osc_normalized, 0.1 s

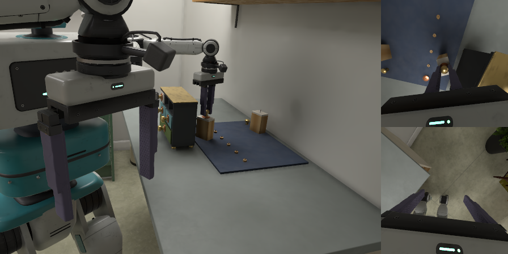R 429 -97 260, 0 0 -100, 0 -100 0, 128. L 68 637 125, 1 0 -100, -17 -99 -1, 23. Base. Camera 735 -311 497, -58 73 -36, 77 63 6

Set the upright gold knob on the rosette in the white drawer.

[0.000, 0.000, 0.000, 0.000, 0.000, 0.000, -1.00, 0.000, 0.001, 0.000, -0.012, -0.007, -0.351, 0.81, 0.000, 0.000, 0.000]
